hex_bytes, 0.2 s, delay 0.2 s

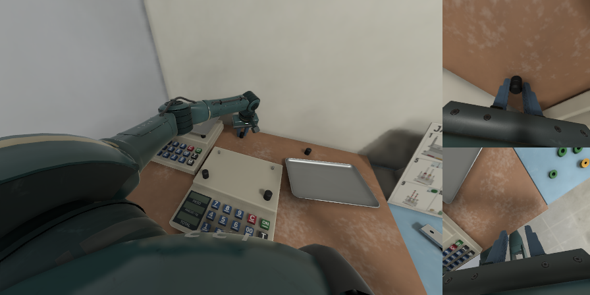R 373 283 13, 0 100 1, 72 0 -70, 34. L 104 473 588, -4 97 25, -99 0 -16, 24. Base. Camera 496, 0 70 72, 100 0 0

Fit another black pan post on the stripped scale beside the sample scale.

800800800800800800B167FF8097D2800800800EA0800800800
